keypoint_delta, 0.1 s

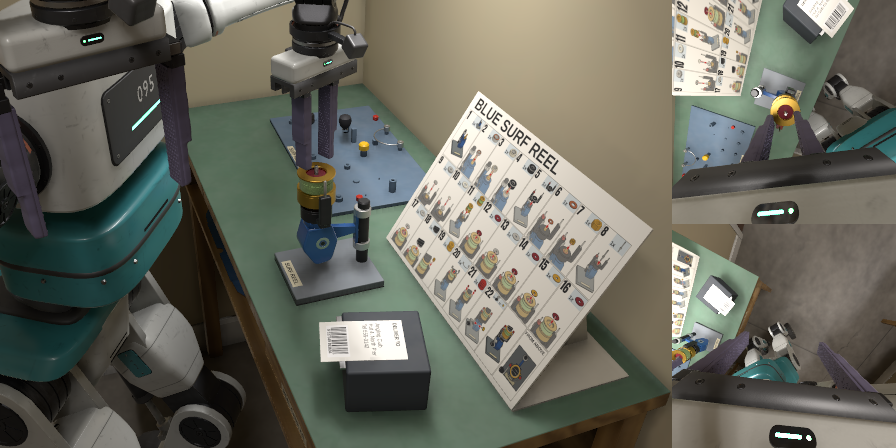R -199 353 560, 0 100 0, -78 0 -63, 128. L -25 533 963, -1 100 0, -67 0 -74, 37. Base. Camera 757, 1 56 83, 100 -1 0

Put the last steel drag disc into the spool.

R500500500 L507492529499500502503500499 B500500500
